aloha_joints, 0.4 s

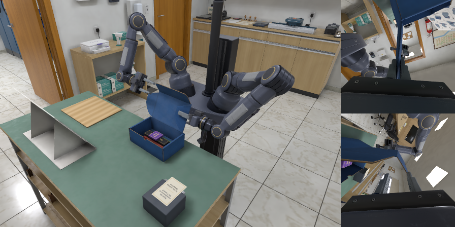R joints 20 30 -10 119 58 90 78, 351 -132 246, 0 100 0, -59 0 81, 44. L joints 45 49 24 122 51 61 -4, 342 72 167, 0 -100 0, 90 0 43, 9. Torso joints 576. Base. Camera 1112 664 770, -64 -55 -53, -66 76 0
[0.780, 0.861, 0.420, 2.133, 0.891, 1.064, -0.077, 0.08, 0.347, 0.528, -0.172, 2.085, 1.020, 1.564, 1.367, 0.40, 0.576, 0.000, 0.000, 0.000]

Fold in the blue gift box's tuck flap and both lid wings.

[0.778, 0.862, 0.421, 2.131, 0.888, 1.067, -0.076, 0.00, 0.456, 0.569, -0.168, 2.015, 0.931, 1.630, 1.053, 0.56, 0.576, 0.000, 0.000, 0.000]
